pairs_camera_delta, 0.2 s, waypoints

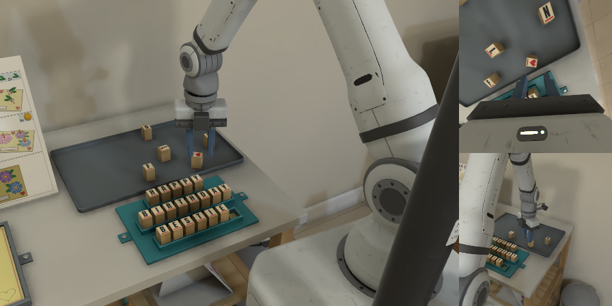R -67 -7 1064, -4 83 56, 99 -3 11, 34. Base. Camera 670, 5 -82 -57

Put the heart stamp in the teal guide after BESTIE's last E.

position x=-8 y=-7 z=+23 rotation rx=-0.4 ry=+10.6 rz=+7.3 | base forward=+0 left=+0 turn_left=+0.0
